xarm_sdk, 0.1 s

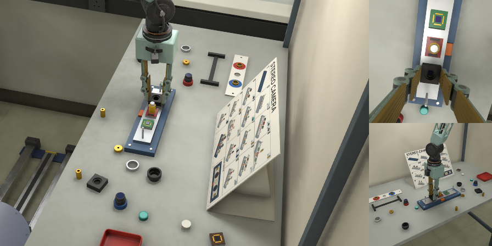R 638 373 865, 1 3 -100, -100 0 -1, 43. Base. Camera 889 -829 1851, -9 74 -67, 98 19 8
arm.set_servo_cartesian([638.4, 373.2, 865.4, -179.2, 1.9, -89.8])
arm.set_gripper_position(207)
base.move(0.0, 0.0, 0.0)

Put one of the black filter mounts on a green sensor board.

arm.set_servo_cartesian([640.1, 372.1, 862.4, -178.8, 2.1, -89.7])
arm.set_gripper_position(160)
